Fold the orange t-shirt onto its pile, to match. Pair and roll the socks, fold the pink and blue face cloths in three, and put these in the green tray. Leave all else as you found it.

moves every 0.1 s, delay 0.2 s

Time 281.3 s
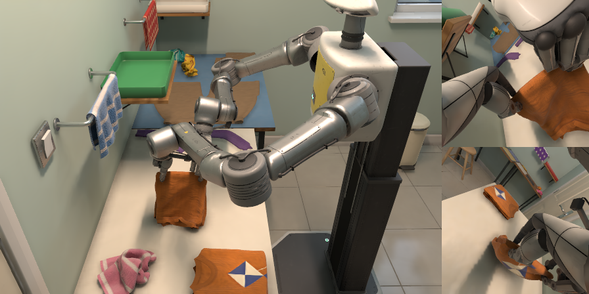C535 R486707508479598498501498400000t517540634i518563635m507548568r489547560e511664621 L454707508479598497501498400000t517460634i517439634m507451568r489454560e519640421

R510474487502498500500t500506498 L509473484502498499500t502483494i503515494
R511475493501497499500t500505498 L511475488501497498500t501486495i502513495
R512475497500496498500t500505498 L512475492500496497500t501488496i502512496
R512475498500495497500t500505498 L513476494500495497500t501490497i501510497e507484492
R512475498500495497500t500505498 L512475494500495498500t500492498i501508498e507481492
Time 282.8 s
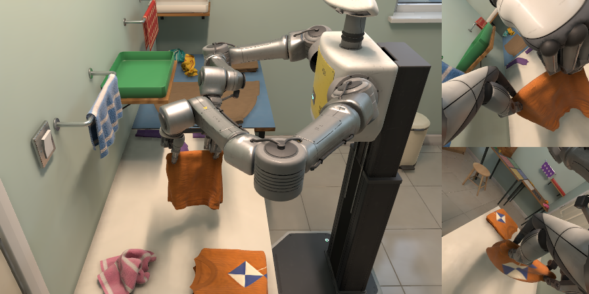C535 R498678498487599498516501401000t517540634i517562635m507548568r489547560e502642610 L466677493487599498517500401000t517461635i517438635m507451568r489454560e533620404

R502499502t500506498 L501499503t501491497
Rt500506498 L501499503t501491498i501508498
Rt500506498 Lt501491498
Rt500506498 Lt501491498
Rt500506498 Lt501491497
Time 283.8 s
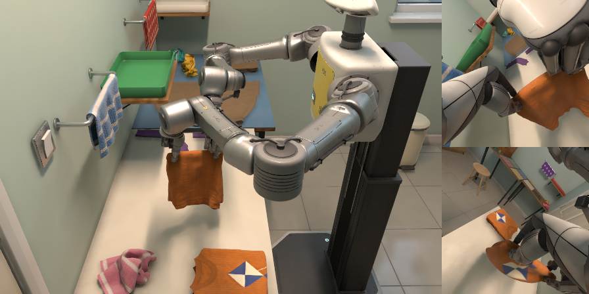C535 R498678499487599498516501401000t517540633i517562635m507548568r489547560e502642610 L467677494487599498517500401000t517460635i518438636m507451568r489454560e533620404

Rt500506498 Lt501490497
Rt500506498 Lt501490497
Rt500506498 Lt501490497
Rt500506498 Lt501490497
Rt500506498 Lt501490497
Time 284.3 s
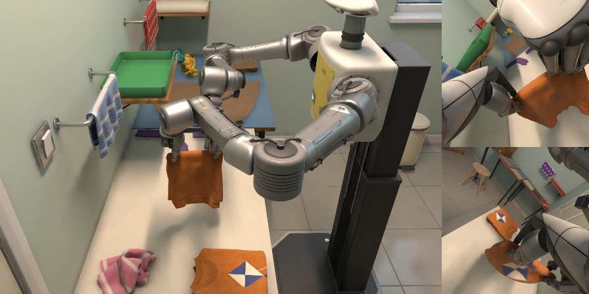C535 R498678499487599498516501401000t517540633i517562635m507548568r489547560e502642610 L467677494487599498517500401000t517461635i518438636m507451568r489454560e533620404

Rt500506498 Lt501490497
Rt500506498 Lt501490497
Rt500506498 Lt501490497
Rt500506498 Lt501490497
Rt500506498 Lt501490497
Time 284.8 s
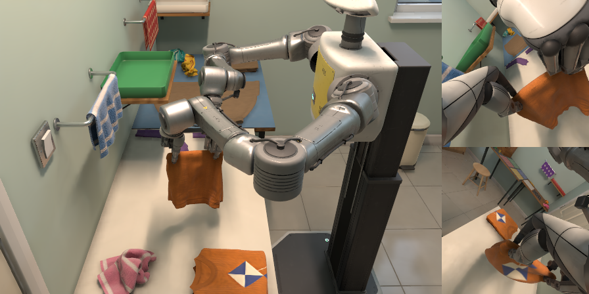C535 R498678499487599498516501401000t517540633i517562635m507548568r489547560e502642610 L467677494487599498517500401000t517461635i518438636m507451568r489454560e533620404

Rt500506498 Lt501490497
Rt500506498 Lt501490497
Rt500506498 Lt501490497
Rt500506498 Lt501490497
Rt500506498 Lt501490497
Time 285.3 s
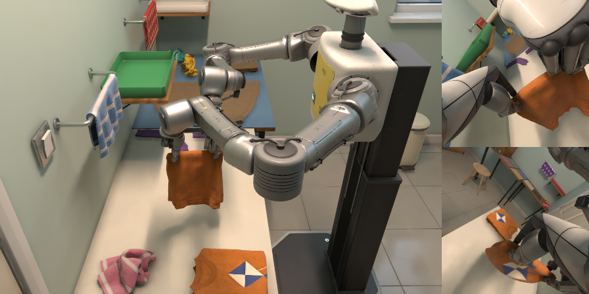C535 R498678499487599498516501401000t517540633i517562635m507548568r489547560e502642610 L467677494487599498517500401000t517461635i518438636m507451568r489454560e533620404

Rt500506498 Lt501490497
Rt500506498 Lt501490497
Rt500506498 Lt501490497
Rt500506498 Lt501490497
Rt500506499 Lt501490497
Rt500506499 Lt501490497
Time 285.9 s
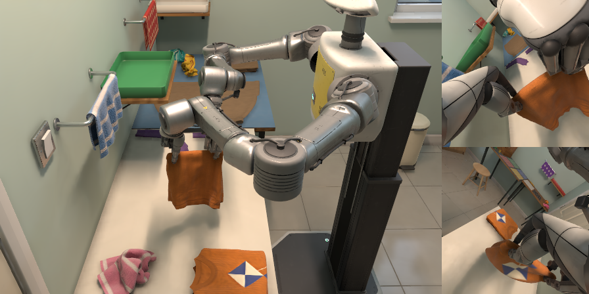C535 R498678499487599498516501401000t517540633i517562635m507548568r489547560e502642610 L467677494487599498517500401000t517461635i518438636m507451568r489454560e533620404

Rt500506498 Lt501490497
Rt500507498i501493498 Lt501490497 B500500502
Rt500506498 Lt501490497 B500500510
Rt500506498 Lt501490497 B500500522
Rt500506498 Lt501490497 B500500534
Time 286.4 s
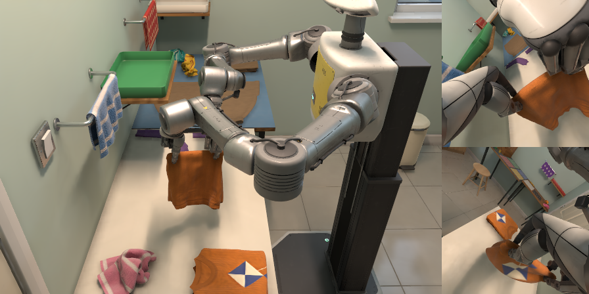C535 R498678498487599498517501401000t517541634i517562635m507548568r489547560e502642610 L467677493487599498517500402000t517461635i518438636m507451568r489454560e533620404

Rt500506498 Lt501490497 B500500545
Rt500506498 Lt501490497 B500500555
Rt500506498 Lt501490497 B500500564
Rt500506498 Lt501490497 B500500571
Rt500506498 Lt501490497 B500500576
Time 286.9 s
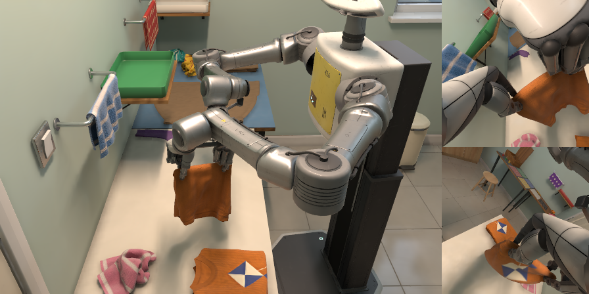C535 R506678480487599496532501405000t517541634i517562635m507548568r489547560e493642594 L475677470487599496533500405000t517461635i518438636m507451568r489454560e552620394

Rt500506498 Lt501490497 B500500579
Rt500506498 Lt501490497 B500500580
Rt500506498 Lt501490497 B500500579
Rt500506498 Lt501490497 B500500576
Rt500506498 Lt501490497 B500500571
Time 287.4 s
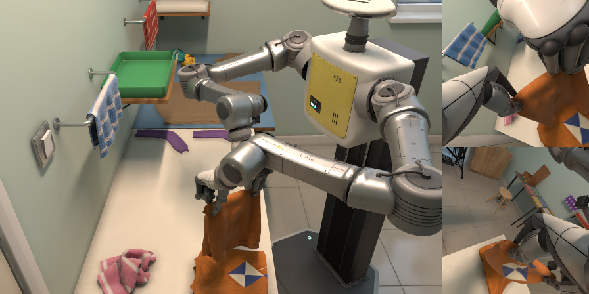C535 R526678451489599493557501418000t517541633i517562635m507548568r489547560e482642557 L500677433489599492558500418000t517461635i518438635m507451568r489454560e594620382

Rt500506499 Lt501490497 B500500564
Lt501490497 B500500555
Rt500506498 Lt501490497 B500500545
Rt500507498i501492498 Lt501490497 B500500534
Rt500507498 Lt501490497 B500500522
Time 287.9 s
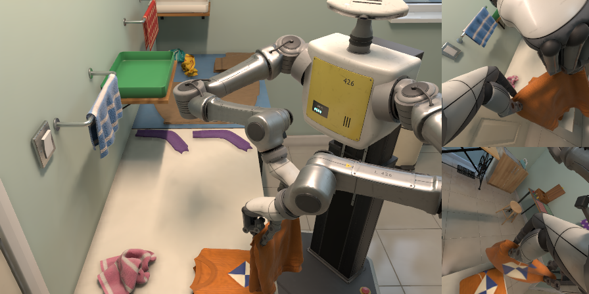C535 R549678432490599490575501434000t517541634i517562635m507548568r489547560e481642524 L528677408491599490575500434000t517461635i518438635m507451568r489454560e633620381

Rt500507498 Lt501490497 B500500510
Rt500507498 Lt501490497
Rt500507498 Lt501490497
Rt500507498 Lt501490497
Rt500508498 Lt501490497
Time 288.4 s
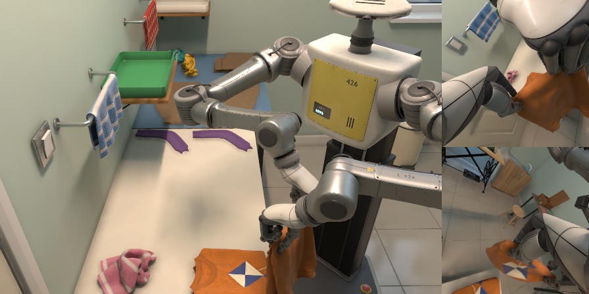C535 R555678428491599490578501438000t517541634i517562635m507548568r489547560e483642514 L535677404492599490579500438000t517461635i518438635m507451568r489454560e644620382

Rt500508497i501491497 Lt501490497
Rt501508497 Lt501490497
Rt501508497 Lt501490497
Rt500508498 Lt501490497
Rt500508498 Lt501490497
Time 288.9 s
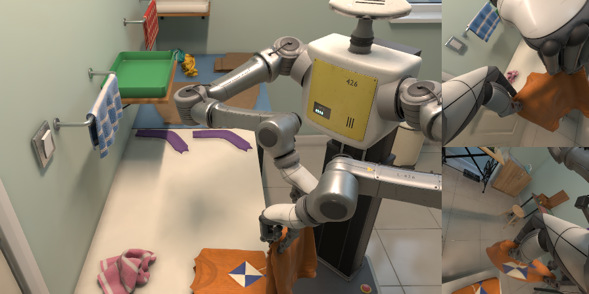C535 R555678428491599490578501438000t517541634i517562635m507548568r489547560e483642514 L535677403492599490579500438000t517461635i518438635m507451568r489454560e644620382

Rt500508498 Lt501490497
Rt501508497 Lt501490497
Rt501508497 Lt501490497
Rt501508497 Lt501490497
Rt500508498 Lt501490497
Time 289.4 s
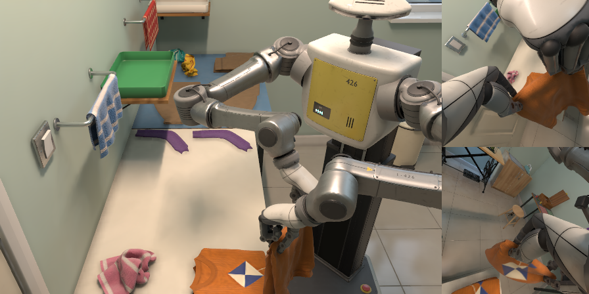C535 R555678428491599490578501438000t517541634i517562635m507548568r489547560e483642514 L535677404492599490579500438000t517461635i518438635m507451568r489454560e644620382

Rt500508498 Lt501490497
R498499502500499500500t501508498 L499499502500499500500t501490497
R487497505500496500500t501508497 L491498503500496500500t501490497
R474496509501493499500t501508497 L482496505501493499500t501490497
R467495511502491499500t501508497 L476495505501491499500t501490497
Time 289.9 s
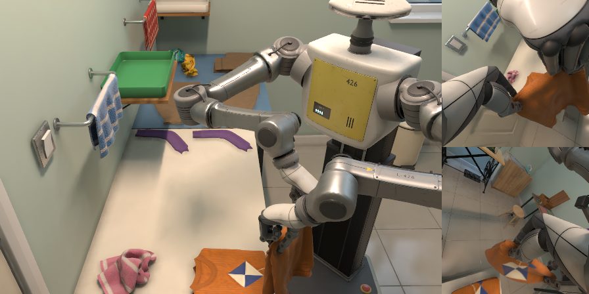C535 R554678429491599490579501439000t517541634i517562635m507548568r489547560e483642514 L534677403492599490579500439000t517461635i518438635m507451568r489454560e644620382

R466495511502490499500t501509497i502490497 L475496505501490499500t501490497
R467495510501490499500t501510497i502488496 L477496505501490500500t501490497i501510497
R468495509501490499500t501512496i502487495 L478495505502490500500t501490497
R468495510502490499500t500508498i501491497 L478495505502490500500t501489497
R467495510502490499500t501508497 L477495505501490500500t501490497i501509497
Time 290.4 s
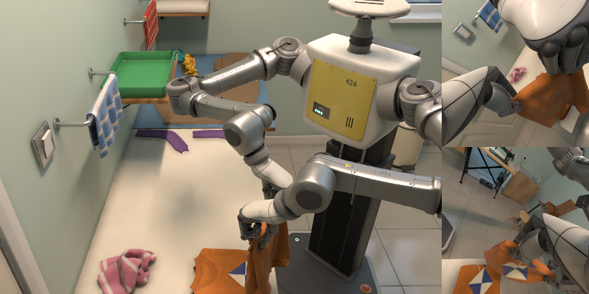C535 R537676433495599490588500453000t517541634i517562635m507548568r489547560e477638523 L522676405495600491588500453000t517461635i518439636m507451568r489454560e634622382

R467495510502490499500t501510496i502489496 L477496505501491499500t501490497
R467496510502490499500t501512496i502487496 L477496506501491499500t501490497
R468497510502491500500t501514495i502485494 L477497507501491500500t501490497
R467499509502492500500t501516495i503483494 L476499507501492501500t501490497
R467500509503493500500t501518494i503482493 L476500508501492500500t501489497i501510497
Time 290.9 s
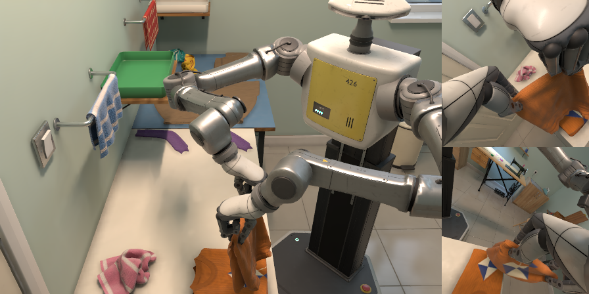C535 R520674438499600493595499470000t517541634i517561635m507548568r489547560e474637529 L510674408498600494595500469000t517461635i517439636m507451568r489454560e622623384

R467501509503493500500t501512496i502487495 L475500508501492500500t501489497e472501507
R467500509502493501500t501514495i503485494 L475500508501493500500t501489497
R467500509502492501500t501516494i503483493 L475500508502493500500t501488496
R467500509502492500500t501514495i502484494 L475500508502492501500t501489497
R467500508502493500500t502516494i503483493e502493493 L476500508501492501500t501489497
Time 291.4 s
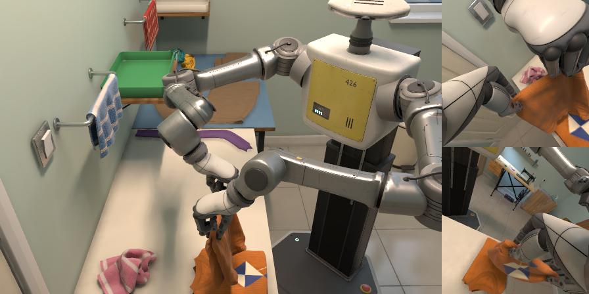C535 R502675443500600496599500483000t517542634i517562635m507548568r489547560e473636531 L497675411500600497598499483000t517461635i517439636m507451568r489454560e609624387

R467500509502493500500t502518493i504481492 L476500507501492500500t501487496i502511496
R469500509502493501500t502518493 L478500507501493500500t501489497i501510497
R481500506502495501500t502518493 L486500505t501487496i502511496
Rt502518493 L496499502500498501500t501489497i501509497
Rt501515495i499484494 Lt501489497
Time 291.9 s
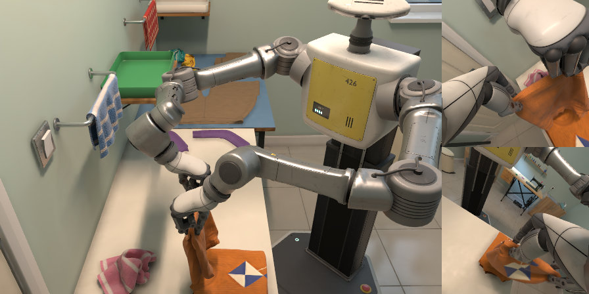C535 R485675447501600499600499496000t517542634i520561635m507548568r489546560e473633530 L484675415501600500600499496000t517461635i517439636m507451568r489454560e596626392

Rt501509497i499490497 Lt501489497
Rt500507497i499491497 Lt501489497
Rt501508497 Lt501489497
R500500500t501509497 Lt501489497
Rt501509497 Lt501489497
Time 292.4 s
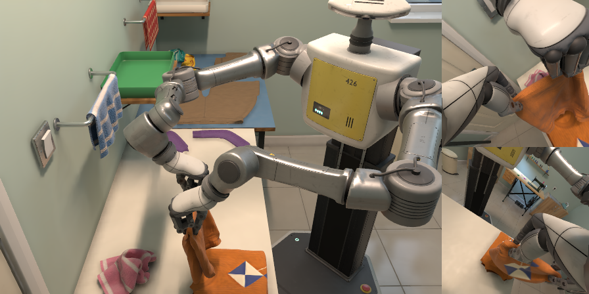C535 R484675447500600500600500497000t517541634i517561635m507548568r489547560e473633529 L483675415500600500600500497000t517461635i517439636m507451568r489454560e595626393

Rt501510497 L501499500t501489497
Rt501509497 Lt501489496
Rt501509497 Lt501489496
Rt501509497 Lt501489497
Rt501510497 Lt501489497
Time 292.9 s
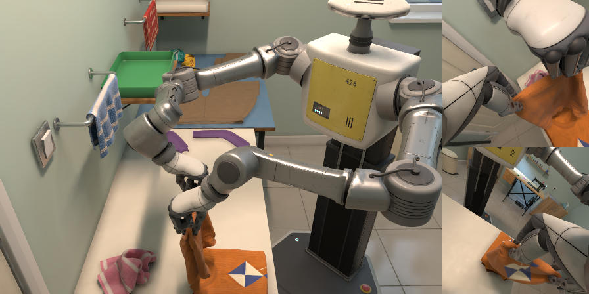C535 R484675447500600500600500497000t517540634i517560635m507548568r489547560e473633529 L483675415500600500600500497000t517461635i517439636m507451568r489454560e595626393

Rt501510498 Lt501489497
Rt501510497 Lt501489497
Rt501509497 Lt501489497
Rt501509497 Lt501489497
R498502502t501509497 L497502502500501500500t501489497
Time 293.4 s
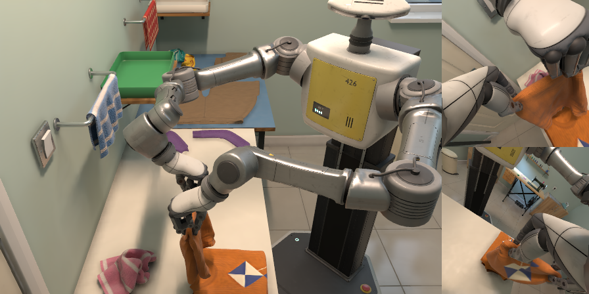C535 R484675447500600500600500497000t517541634i517561635m507548568r489547560e473633529 L483675415500600500600500497000t517461635i517439636m507451568r489454560e595626393

R492507504500501500500t501509497 L490507504t501489497
R486512506500502500500t501509497 L484512506500501500500t501488496i502511496
R483513506500502500500t501509497 L482513506500502500500t501486496i502513496
R484513506t501509497 L482513506t502484495i503514495
R485512506500502501500t501509497 L483512506500502500500t502482494i503516494
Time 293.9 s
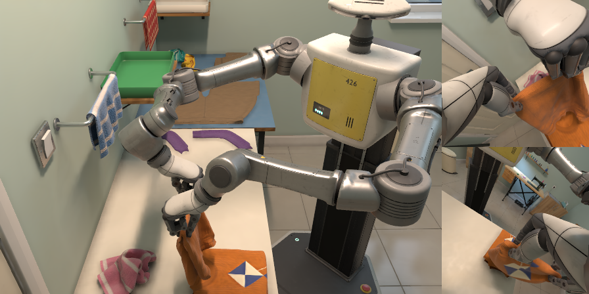C535 R480679448500600500600500495000t517540634i517560635m507548568r489547560e473634530 L478679416500600500600500495000t517461635i517439636m507451568r489454560e591628395

R491512505t501509497 L490511505500501501500t502480493i503518493
R501511503500501503500t501509497 L501510503500500503500t502478492i502520492
R510511500500500504500t501509497 L509511500500500504500t502481493i502517493
R513510499500500504500t501509497 L512511499500500504500t502487496i502512496
R513510499500500503500t501509497 L514510499500500504500t501489497i501510497
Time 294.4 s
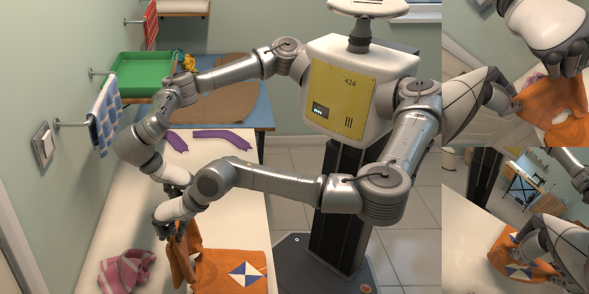C535 R475686450498600500600502493000t517540634i517560635m507548568r489546560e473637531 L473686418499600501600502493000t517460635i517440636m507451568r489454560e586632399

R515509500500500502500t501510497e501503499 L515509500500500503500t501489497i501510497
R517508500500500502500t501510497 L517509500500500502500t501488497
R517507500500500502500t501510497 L518508500t502488496
R518508500500500502500t501509497 L518508499501500502500t502488496i502511496
R518507499t501509497 L517507500t502488496
